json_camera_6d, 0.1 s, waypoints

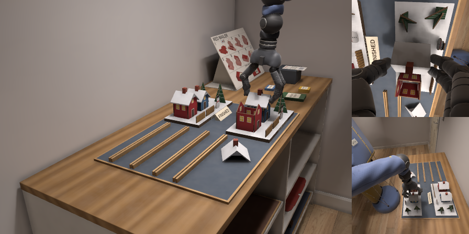R 318 -87 1263, -4 91 42, 84 26 -48, 79, tips 0 -51 176, 15 50 178, -15 51 178. Base. Camera 513, -4 -93 -37
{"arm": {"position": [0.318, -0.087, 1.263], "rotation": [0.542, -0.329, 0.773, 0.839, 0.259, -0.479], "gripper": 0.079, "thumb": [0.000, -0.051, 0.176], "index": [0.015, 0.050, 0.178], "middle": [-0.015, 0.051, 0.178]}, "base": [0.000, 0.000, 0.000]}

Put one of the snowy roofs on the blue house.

{"arm": {"position": [0.317, -0.083, 1.265], "rotation": [0.543, -0.321, 0.776, 0.839, 0.246, -0.485], "gripper": 0.064, "thumb": [0.000, -0.041, 0.175], "index": [0.015, 0.042, 0.177], "middle": [-0.015, 0.043, 0.177]}, "base": [0.000, 0.000, 0.000]}
